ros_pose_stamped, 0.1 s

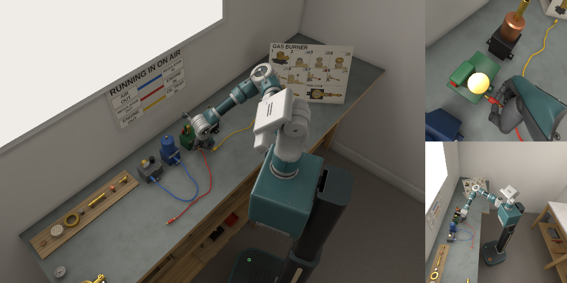R 487 -281 28, 28 37 -89, -23 -87 -44, 2, tips 18 34 106, 19 56 108, 7 45 62, -10 43 56, -22 42 51. Base. Camera 8 547 1227, 28 -58 -77, -92 -40 -3
pose: {position: {x: 0.4868, y: -0.2808, z: 0.0282}, orientation: {x: -0.960, y: 0.147, z: -0.116, w: 0.210}}
gripper: {position: 0.0015}
thumb: {thumb_x: 0.0184, thumb_y: 0.0340, thumb_z: 0.1062}
index: {index_x: 0.0186, index_y: 0.0559, index_z: 0.1076}
middle: {middle_x: 0.0066, middle_y: 0.0452, middle_z: 0.0625}
ring: {ring_x: -0.0100, ring_y: 0.0428, ring_z: 0.0562}
little: {little_x: -0.0217, little_y: 0.0416, little_z: 0.0510}
base: {forward: 0.0000, left: 0.0000, turn_left: 0.000}

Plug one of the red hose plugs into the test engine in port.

pose: {position: {x: 0.4876, y: -0.2808, z: 0.0276}, orientation: {x: -0.960, y: 0.147, z: -0.116, w: 0.209}}
gripper: {position: 0.0000}
thumb: {thumb_x: 0.0187, thumb_y: 0.0432, thumb_z: 0.1020}
index: {index_x: 0.0216, index_y: 0.0443, index_z: 0.1003}
middle: {middle_x: 0.0066, middle_y: 0.0452, middle_z: 0.0626}
ring: {ring_x: -0.0102, ring_y: 0.0427, ring_z: 0.0561}
little: {little_x: -0.0212, little_y: 0.0416, little_z: 0.0511}
base: {forward: -0.0001, left: 0.0003, turn_left: 0.000}
